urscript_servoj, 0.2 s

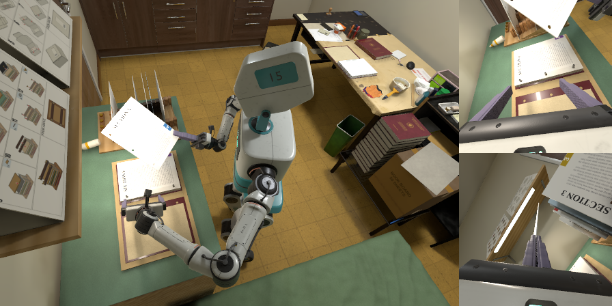R joints 24 42 -81 123 -93 -71 -4, 437 -90 198, 85 21 48, 53 -24 -82, 2. L joints 102 70 -110 101 -56 46 -60, 522 235 123, 32 -62 -72, -94 -31 -15, 128. Torso joints 374. Base. Camera 244 692 1151, -6 -59 -80, -99 -5 12
servoj([0.4261, 0.7356, -1.4153, 2.1399, -1.6168, -1.2446, -0.0654]) # right
rq_move(251) # right
servoj([1.7732, 1.2216, -1.9130, 1.7624, -0.9810, 0.8005, -1.0448]) # left
rq_move(1) # left
set_torso([0.374])
set_base([0.000, 0.000, 0.0000])

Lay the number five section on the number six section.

servoj([0.4929, 0.8272, -1.4418, 2.1183, -1.5843, -1.0756, 0.1412]) # right
rq_move(252) # right
set_base([0.000, 0.000, -0.0003])
